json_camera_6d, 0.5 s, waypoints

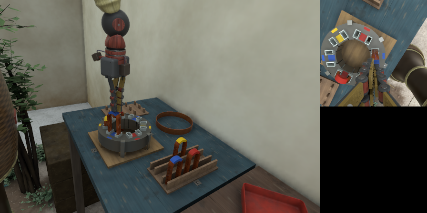R -161 1 702, -10 90 42, -43 34 -84, 0. Base. Camera 509, 10 -90 -42
{"arm": {"position": [-0.161, 0.001, 0.702], "rotation": [0.899, 0.265, -0.349, -0.426, 0.345, -0.836], "gripper": 0.000}, "base": [0.000, 0.000, 0.000]}

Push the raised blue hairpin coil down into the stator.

{"arm": {"position": [-0.165, 0.038, 0.718], "rotation": [0.899, 0.266, -0.348, -0.426, 0.344, -0.837], "gripper": 0.000}, "base": [0.000, 0.000, 0.000]}
